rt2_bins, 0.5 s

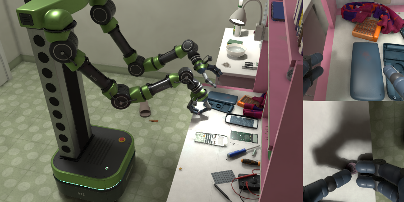R 679 -10 2, 4 0 -100, -100 5 -4, 6, tips 0 -12 129, 12 12 130, -12 11 130. L 739 194 97, 79 -2 -61, -11 -99 -10, 94, tips 0 56 146, 12 -55 147, -12 -55 147. Camera 843 -1366 1064, -24 77 -59, 96 28 -3

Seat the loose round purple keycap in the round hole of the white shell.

0 128 128 139 128 128 128 247 128 128 128 128 128 128 128 128 128 128 128 128 128 128 128 66 128 128 128 128 128 128 128 128 128
